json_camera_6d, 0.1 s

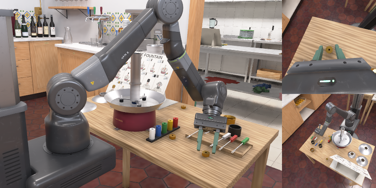R 229 192 886, -24 90 -37, -94 -13 32, 41. Base. Camera 1219, 3 -96 -29
{"arm": {"position": [0.229, 0.192, 0.886], "rotation": [-0.237, -0.422, -0.875, -0.940, -0.127, 0.316], "gripper": 0.041}, "base": [0.000, 0.000, 0.000]}

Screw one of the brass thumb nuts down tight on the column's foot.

{"arm": {"position": [0.228, 0.201, 0.888], "rotation": [-0.237, -0.421, -0.875, -0.940, -0.126, 0.316], "gripper": 0.041}, "base": [0.000, 0.000, 0.000]}
